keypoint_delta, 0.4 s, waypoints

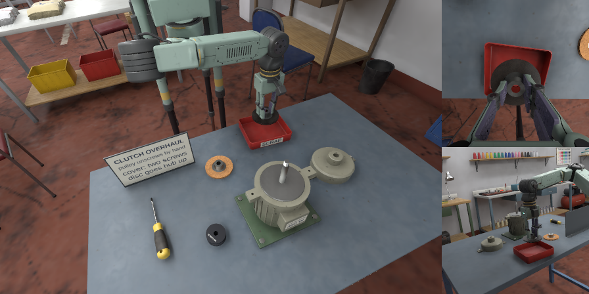R 128 513 640, 0 100 0, -93 0 -37, 30. Base. Camera 628, -6 74 67, 100 8 0

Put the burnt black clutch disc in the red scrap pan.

R501552502492500496510500503
